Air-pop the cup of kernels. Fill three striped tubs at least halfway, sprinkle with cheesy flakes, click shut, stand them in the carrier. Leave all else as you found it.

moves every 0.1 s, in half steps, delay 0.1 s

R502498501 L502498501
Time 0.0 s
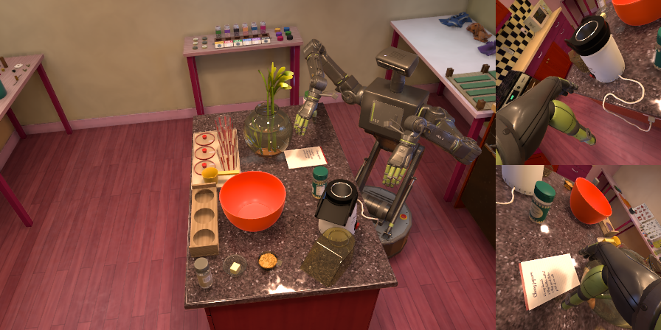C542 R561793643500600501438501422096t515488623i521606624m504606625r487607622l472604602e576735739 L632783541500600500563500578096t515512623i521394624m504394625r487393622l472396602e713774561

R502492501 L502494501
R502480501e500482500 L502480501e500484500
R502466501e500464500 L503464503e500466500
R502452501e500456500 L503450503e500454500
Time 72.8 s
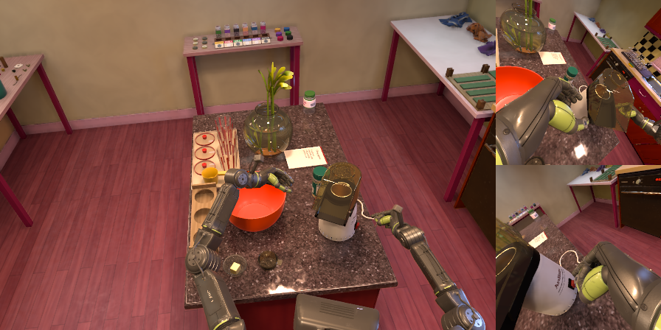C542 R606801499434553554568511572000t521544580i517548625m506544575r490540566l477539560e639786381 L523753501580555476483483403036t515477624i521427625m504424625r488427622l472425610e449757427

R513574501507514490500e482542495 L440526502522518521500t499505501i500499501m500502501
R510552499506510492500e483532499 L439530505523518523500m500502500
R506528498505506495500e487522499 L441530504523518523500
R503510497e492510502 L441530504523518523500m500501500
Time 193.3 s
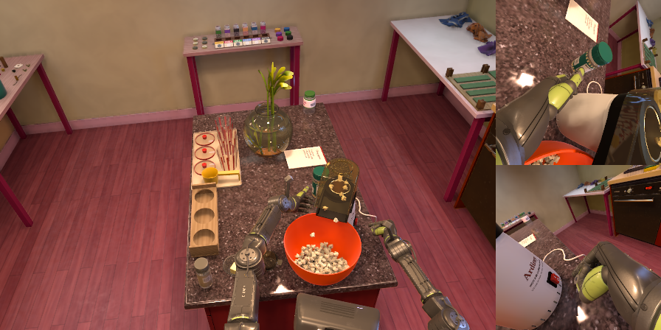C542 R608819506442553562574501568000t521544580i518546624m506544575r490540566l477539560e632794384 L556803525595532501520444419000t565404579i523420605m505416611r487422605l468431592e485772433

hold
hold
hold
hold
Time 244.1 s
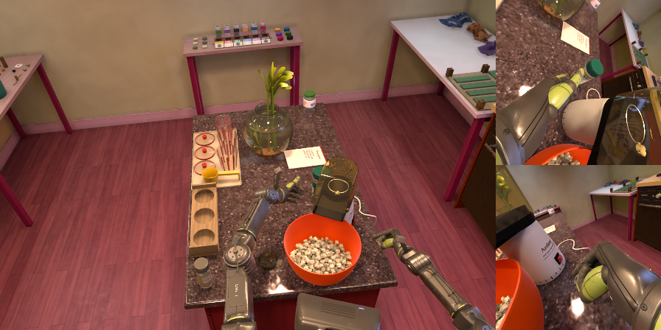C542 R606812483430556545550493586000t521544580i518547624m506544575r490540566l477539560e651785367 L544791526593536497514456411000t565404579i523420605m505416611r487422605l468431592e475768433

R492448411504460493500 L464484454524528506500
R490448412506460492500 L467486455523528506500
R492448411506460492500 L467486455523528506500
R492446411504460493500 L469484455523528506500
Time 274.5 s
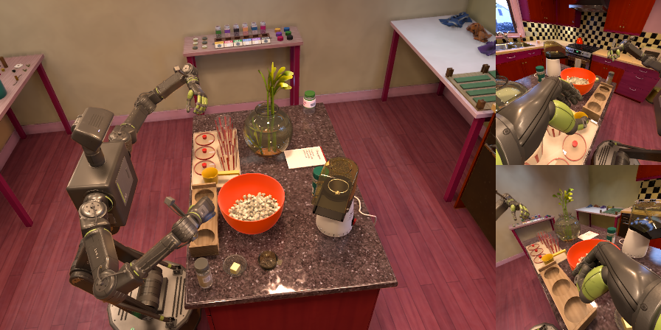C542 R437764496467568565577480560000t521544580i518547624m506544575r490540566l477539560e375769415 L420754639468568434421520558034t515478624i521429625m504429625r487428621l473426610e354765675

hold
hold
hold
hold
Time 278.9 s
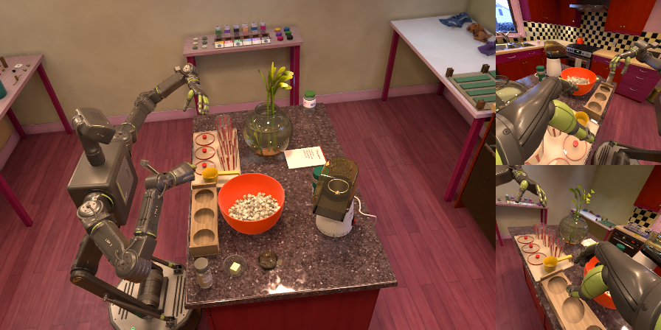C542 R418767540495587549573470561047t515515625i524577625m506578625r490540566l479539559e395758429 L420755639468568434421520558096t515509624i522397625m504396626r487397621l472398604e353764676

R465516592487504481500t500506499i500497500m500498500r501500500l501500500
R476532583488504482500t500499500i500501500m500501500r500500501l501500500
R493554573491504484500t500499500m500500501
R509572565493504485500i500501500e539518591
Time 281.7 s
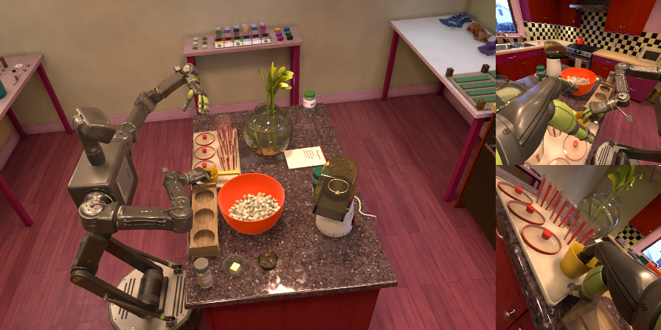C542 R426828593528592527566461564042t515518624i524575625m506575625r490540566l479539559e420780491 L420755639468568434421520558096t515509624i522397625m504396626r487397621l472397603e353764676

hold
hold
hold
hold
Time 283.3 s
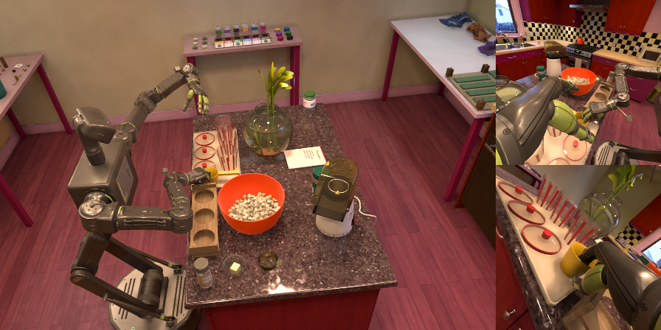C542 R426828593528592527566461564013t518540621i522569626m504567626r490540566l479539559e419780491 L420755639468568434421520558096t515509624i522397625m504396626r487397621l472397603e353764676

Rt502511496i500495499
Rt502511496m500497499
Rt501511495i499497500m500495498
Rt500511495i499496500m500494498
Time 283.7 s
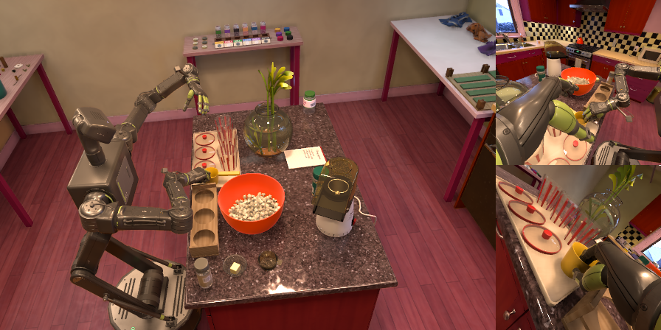C542 R426828593528592527566461564000t519550618i522565626m504565626r490540566l479539559e419780491 L420755639468568434421520558096t515509624i522397625m504396626r487397621l472397603e353764676

Rt500511495i499496500
Rt501513493i500494499m500494499
Rt501513492i500492498
Rt501512492
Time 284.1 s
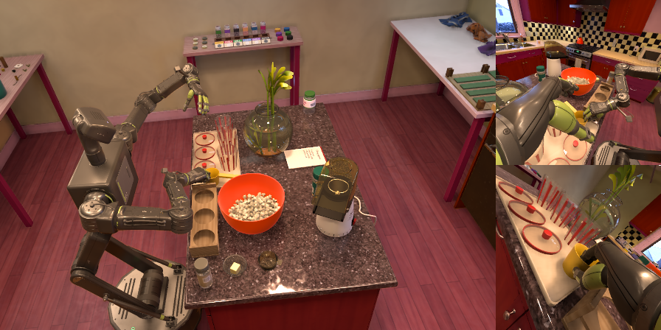C542 R426828593528592527566461564000t520552618i521566627m504563626r490540566l479539559e419780491 L420755639468568434421520558096t515509624i522397625m504396626r487397621l472397603e353764676

Rm501494497
hold
hold
hold
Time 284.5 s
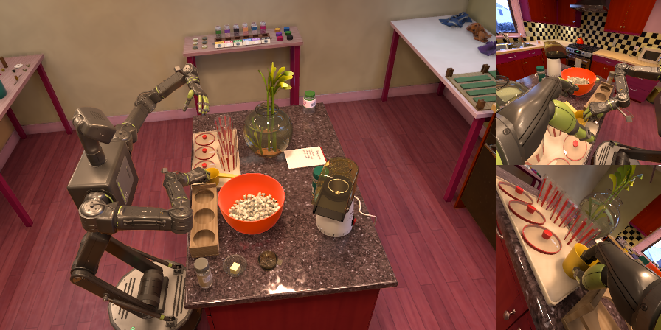C542 R426828593528592527566461564000t520552617i521566626m504563625r490540566l479539559e419780491 L420755639468568434421520558096t515509624i522397625m504396626r487397621l472397603e353764676

hold
hold
R497490498 L504498491500496503500
R497478498 L513500482500492507500
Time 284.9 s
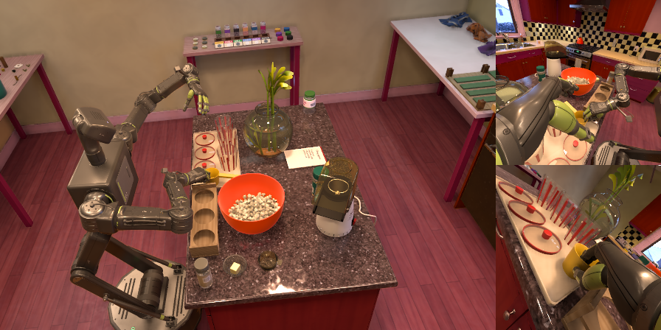C542 R426828593528592527566461564000t520553617i521566626m504563625r490540566l479539559e419780491 L420755639468568434421520558096t515509624i522397625m504396626r487397621l472397603e353764676

R494458498496500495500e506466509 L522502472498484513500
R491436499492500490500e507444517 L532504461496478519500
R487416498487498484500e506428523 L535506456496474524500
R487404498482496480500e502438526 L537504455496472524500
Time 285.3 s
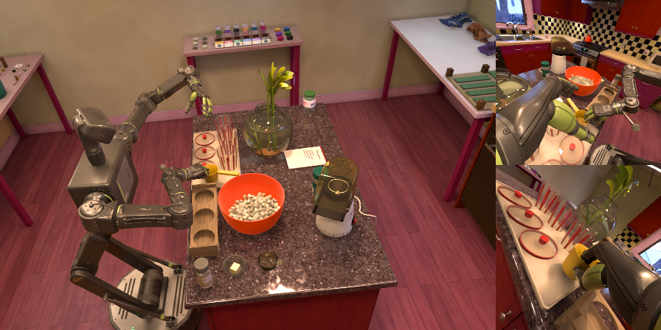C542 R426820593531592525564460565000t520553617i521566626m505562625r490540566l479539559e420773493 L426755634469564429414512549096t515509624i522397625m504396626r487397621l472397603e354765675

R493408493480496476500e501462520 L538504453496472524500
R508418486480498473500e499476512 L539504454496472524500e506498499
R523432477478496472500e499466502 L539506454496472524500e521506498
R533440474476496471500e499450492 L538506453496472524500
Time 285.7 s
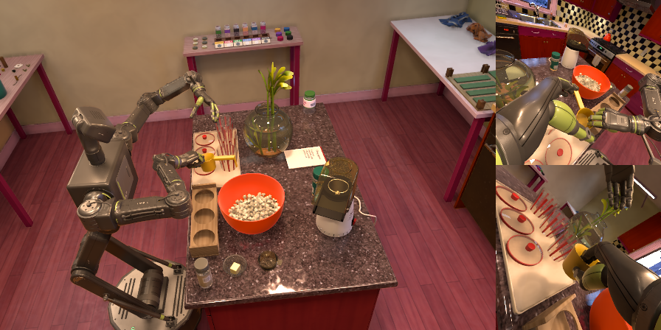C542 R425801591546588513556460573000t520553617i521566626m505562625r490540566l479539559e421763496 L435757624474556421405496529096t515509624i522397625m504396626r487397621l472397603e357764675

R535442471476496471500e495442489 L539504452494472525500
R535440471476496471500e493438485 L538502453493472524500
R535442471476496471500 L538504453494472523500
R537444472476496471500 L537506455496472524500
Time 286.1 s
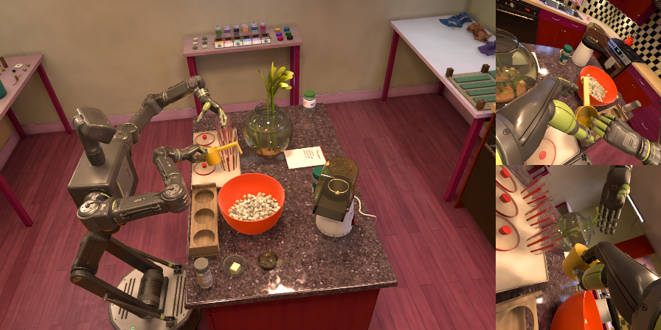C542 R434788585564577500545463582000t520553617i521566626m505562625r490540566l479539559e420751493 L444758614481548415403479510096t515509624i522397625m504396626r487397621l472397603e363766673

R538444470476496471500 L537506455496472524500
R539446469478496472500 L538504453496472524500
R541452465478496472500 L537504450494474525500
R544462462476496471500e487464474 L536504452494474525500
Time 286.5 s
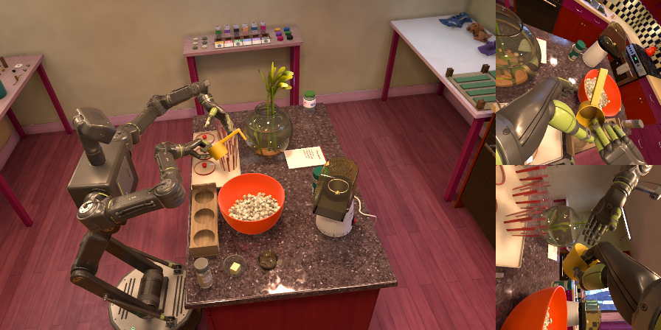C542 R443776579578561489535470589000t520553617i521566626m505562625r490540566l479539559e417740489 L453760604491543410408462491096t515509624i522397625m504396626r487397621l472397603e371766671

R550476457476496471500e490474466 L538504453496472524500
R554490450476496471500e494490464 L538504453496472524500
R558496445476496471500e494496459 L536504452494472525500
R561498445476496471500e494500459 L536504452494472525500
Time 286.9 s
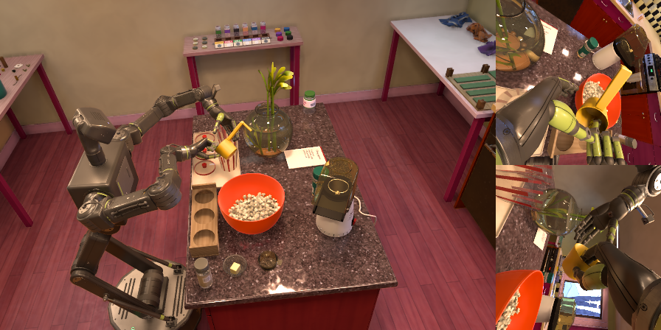C542 R455770569590540483527481594000t520553617i521566626m505563625r490540566l479539559e415735481 L462761594502539408420445475096t515509624i522397625m504396626r487397621l472397603e381764666

R561498445476496471500e495504458 L536504452496472524500e547478467
R561500445476496471500e496508461 L536502452496472524500
R562500443476496471500e496510461 L536502452496472524500
R562500443478496472500e495512462 L539504452496474524500
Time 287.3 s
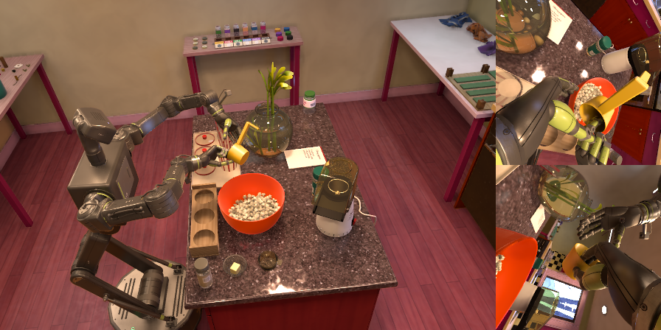C542 R469769558597517480521493597000t520553617i521566626m505563625r490540566l479539559e414735472 L471762584514537408439430463096t515509624i522397625m504396626r487397621l472397603e391759658

R559500446478496472500e496516463 L544500451496480519500
R554500450478496475500e497516469 L548496453498486513500
R542498461484496481500e497512476 L541492465498492506500
R526498474489498488500e499512484 L528492478
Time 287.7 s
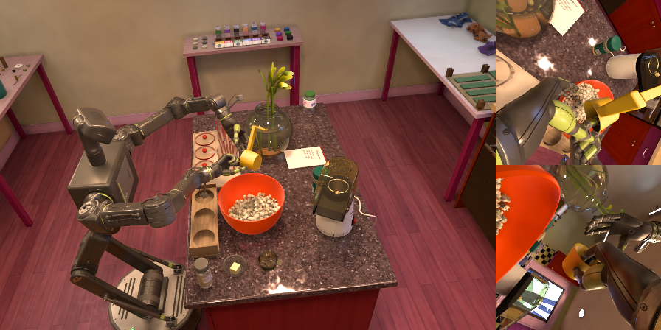C542 R483768547598494482518506598000t520553617i521566626m505563625r490540566l479539559e413738464 L482763574522538410456422456096t515509624i522397625m504396626r487397621l472397603e402755647

R509498487e501508496 L512494489
R500496497500500497500e500500500
Re502502501
hold
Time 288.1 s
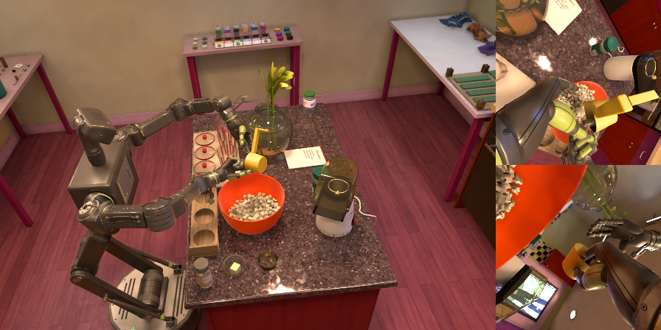C542 R487768543598487484518510598000t520553617i521566626m505563625r490540566l479539559e412739462 L486762571523537410457421456096t515509624i522397625m504396626r487397621l472397603e405754643

hold
hold
hold
R497498498 L499496492504500498500
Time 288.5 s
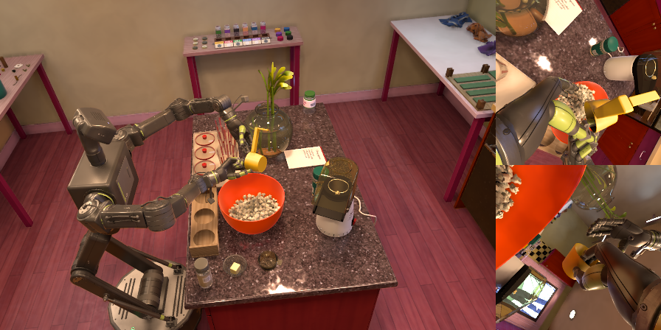C542 R487768543598487484518510598000t520553617i521566626m505563625r490540566l479539559e412739462 L486762571523537410457421456096t515509624i522397625m504396626r487397621l472397603e405754643

L501494484509500494500
L507490473516500491500
L511490464520498489500
L513494458520498489500
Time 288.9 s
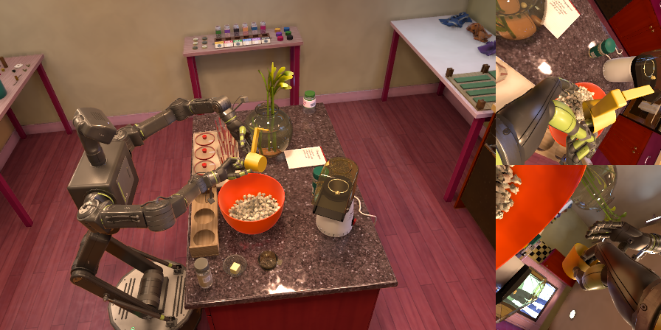C542 R487768543598487484518510598000t520553617i521566626m505563625r490540566l479539559e412739462 L487761568525542413454426451096t515509624i522397625m504396626r487397621l472397603e406752640

L513500458516500491500
L509506462509500494500
L509512467
L507516469
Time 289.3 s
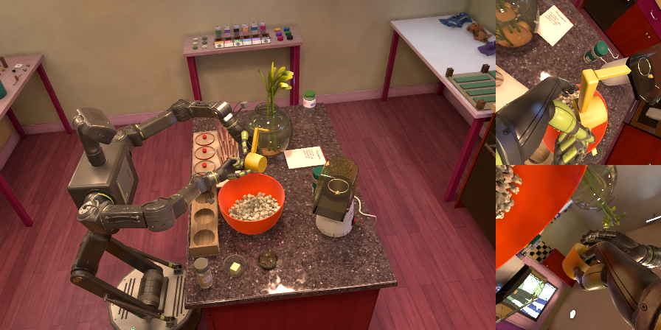C542 R487768543598487484518509598000t520553617i521566626m505563625r490540566l479539559e412739462 L490762560528550418450435443096t515509624i522397625m504396626r487397621l472397603e410749632

L505514472
L503510478
L502504487
L499500494
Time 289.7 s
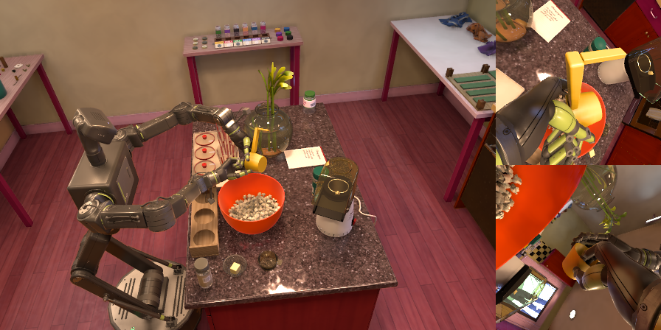C542 R487768543598487484518510598000t520553617i521566626m505563625r490540566l479539559e412739462 L492765554528550418450435443096t515509624i522397625m504396626r487397621l472397603e412751628

L497498498
hold
hold
Lt500487500i499512500m500511500r500513500l500509504
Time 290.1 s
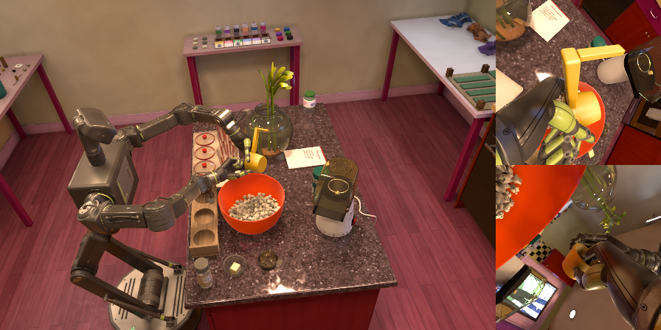C542 R487768543598487484518510598000t520553617i521566626m505563625r490540566l479539559e412739462 L493766554528550418450435443096t515509624i522397625m504396626r487397621l472397603e412751628

hold
Lt500489500i500510500m500511500r500512500l500510504
Lt500495500i500504500m500506500r500501500l500504502
Lt500496501i500501501m499500500r500502500l500499500
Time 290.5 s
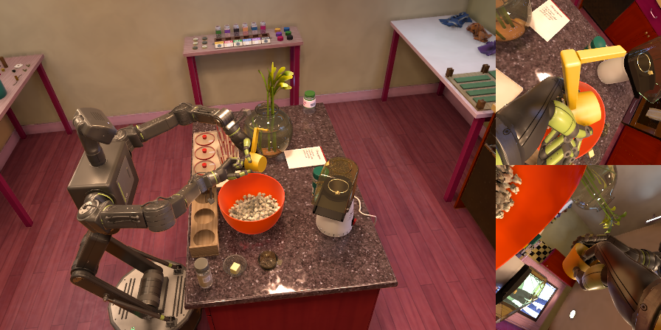C542 R487768543598487484518509598000t520553617i521566626m505563625r490540566l479539559e412739462 L493766554528550418450435443074t515497624i521409625m504407626r487408621l473410609e412751628

Lt501485501i500506501m500501500r500503500
Lt501474498i500512500m500505499r500505500
Lt501475498i500514500m500507500
Lt501474497i499516499m500509499r500506500l500502500
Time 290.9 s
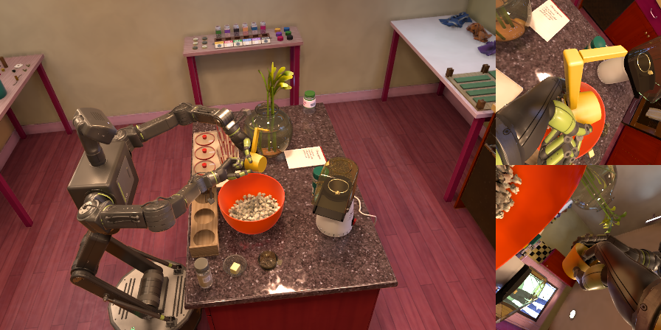C542 R487768543598487484518509598000t520553617i521566626m505563625r490540566l479539559e412739462 L493766554528550418450435443069t516493625i521410626m504408625r487408621l473409609e412751628

Li499517499m500510499l500503501
Lt500474496
hold
hold
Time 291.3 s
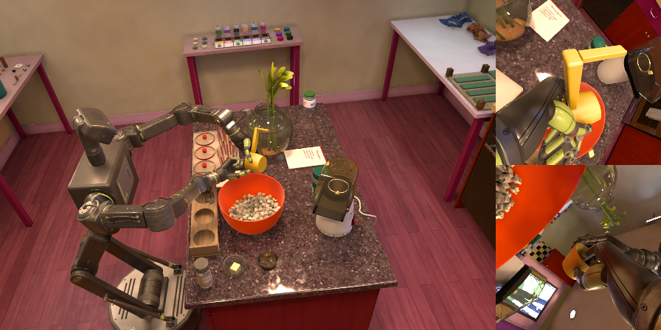C542 R487768543598487484517509598000t520553617i521566626m505563625r490540566l479539559e412739462 L493766554528550418450435443068t516493625i521411626m504409625r487409621l473413610e412751628

Rt500506496i500496499m499500500
Rt500499500i500499500m500499500
Rt500498500i500502500m500502500
Rt500496501i499504500m500504500
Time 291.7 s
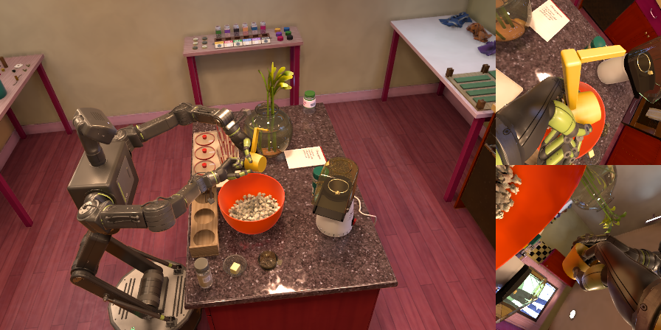C542 R487768543598487484517509598000t520552617i521566626m504563625r490540566l479539559e412739462 L493766554528550418450435443068t515493625i521411626m504409625r487409621l473413610e412751628

Rt498486503i500508499m500509499
Rt496477506i502505499m501506500
Ri503500499m502502500
Rt497487503
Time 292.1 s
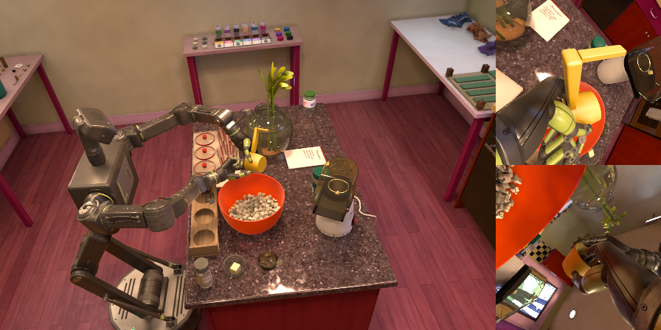C542 R487768543598487484518509598018t518539621i521572626m504571625r490540566l479539559e412739462 L493766553528550418450435443068t515493625i521411626m504410625r487409621l473413610e412751628

Rt498494501 Lt499473497i500515500m501508500r501506501
Rt499497501
hold
Lr501505500
